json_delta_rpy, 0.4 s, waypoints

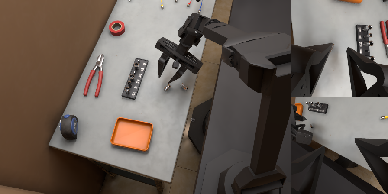R 313 -92 144, 27 51 -81, 56 -77 -30, 66. L 340 197 58, 33 44 -84, 93 -31 20, 32. Camera 235 586 735, 19 -40 -89, -95 -29 -8

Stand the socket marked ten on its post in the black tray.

{"right": {"position": {"x": 0.1, "y": 0.1, "z": 0.2}, "rotation": {"roll": 0.1, "pitch": 0.1, "yaw": -0.1}}, "left": {"position": {"x": -13.1, "y": 0.0, "z": -17.5}, "rotation": {"roll": 11.7, "pitch": 8.1, "yaw": -10.4}}}
